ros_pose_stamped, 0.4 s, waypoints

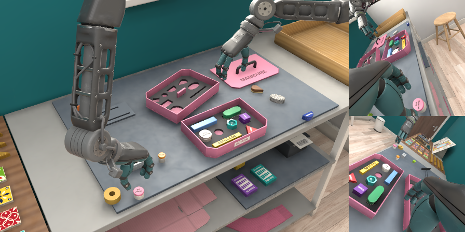R 99 132 887, 0 0 -100, -2 100 0, 73, tips 15 3 124, 24 91 126, 6 91 125, -10 40 66. L -114 608 836, -1 0 -100, -27 96 0, 42, tips 15 -19 124, 24 -75 125, 6 -76 126, -10 -40 66. Base. Camera -688 843 1560, 66 -40 -64, -52 -86 0
right_pose: {position: {x: 0.0994, y: 0.1319, z: 0.8869}, orientation: {x: 0.009, y: -1.000, z: -0.001, w: 0.000}}
right_gripper: {position: 0.0735}
right_thumb: {thumb_x: 0.0150, thumb_y: 0.0025, thumb_z: 0.1244}
right_index: {index_x: 0.0240, index_y: 0.0907, index_z: 0.1257}
right_middle: {middle_x: 0.0060, middle_y: 0.0913, middle_z: 0.1253}
right_ring: {ring_x: -0.0098, ring_y: 0.0402, ring_z: 0.0659}
left_pose: {position: {x: -0.1143, y: 0.6080, z: 0.8363}, orientation: {x: 0.138, y: -0.990, z: 0.000, w: 0.005}}
left_gripper: {position: 0.0418}
left_thumb: {thumb_x: 0.0150, thumb_y: -0.0186, thumb_z: 0.1242}
left_index: {index_x: 0.0235, index_y: -0.0753, index_z: 0.1254}
left_middle: {middle_x: 0.0064, middle_y: -0.0756, middle_z: 0.1257}
left_ring: {ring_x: -0.0099, ring_y: -0.0399, ring_z: 0.0662}
base: {forward: 0.0000, left: 0.0000, turn_left: 0.000}

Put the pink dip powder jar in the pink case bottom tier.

right_pose: {position: {x: 0.0993, y: 0.1318, z: 0.8869}, orientation: {x: 0.009, y: -1.000, z: -0.001, w: 0.000}}
right_gripper: {position: 0.0734}
right_thumb: {thumb_x: 0.0150, thumb_y: 0.0028, thumb_z: 0.1244}
right_index: {index_x: 0.0239, index_y: 0.0909, index_z: 0.1257}
right_middle: {middle_x: 0.0060, middle_y: 0.0915, middle_z: 0.1253}
right_ring: {ring_x: -0.0098, ring_y: 0.0407, ring_z: 0.0659}
left_pose: {position: {x: -0.1166, y: 0.6077, z: 0.7925}, orientation: {x: 0.138, y: -0.990, z: -0.001, w: -0.001}}
left_thumb: {thumb_x: 0.0151, thumb_y: -0.0186, thumb_z: 0.1242}
left_index: {index_x: 0.0235, index_y: -0.0753, index_z: 0.1253}
left_ring: {ring_x: -0.0099, ring_y: -0.0399, ring_z: 0.0659}
base: {forward: 0.0000, left: 0.0001, turn_left: 0.000}
